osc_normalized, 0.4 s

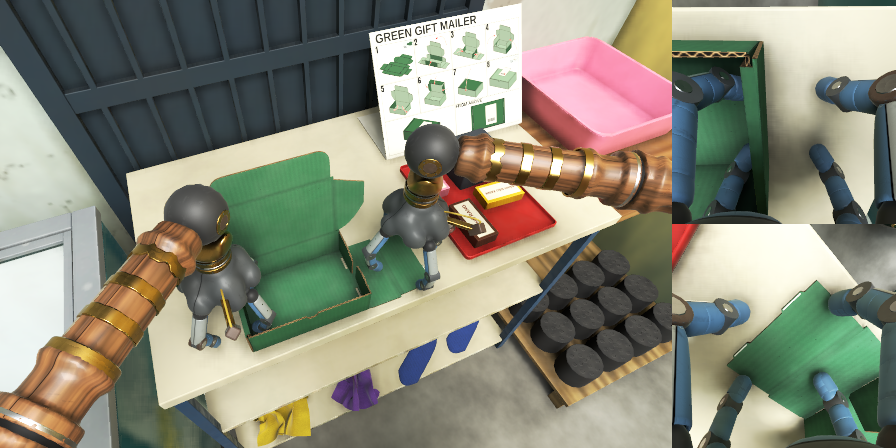R 681 -213 839, 0 1 -100, 18 98 1, 99, tips 0 -57 177, 68 1 179, 0 62 177, -70 1 179. L 747 146 843, 1 5 -100, -59 81 4, 89, tips 0 55 179, 55 0 179, 0 -54 179, -55 0 179. Base. Camera 362 152 1530, 53 -32 -78, -53 -85 0

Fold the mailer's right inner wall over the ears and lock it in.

[0.000, 0.000, 0.000, 0.000, 0.000, 0.000, 0.01, 0.000, 0.000, 0.000, 0.000, 0.000, 0.000, 0.000, 0.000, 0.000, 0.000, 0.000, 0.000, 0.000, 0.000, 0.000, 0.000, 0.000, 0.000, 0.09, 0.000, 0.000, 0.000, -0.001, 0.007, -0.001, -0.002, -0.019, -0.001, 0.000, 0.000, 0.000, 0.000, 0.000, 0.000]
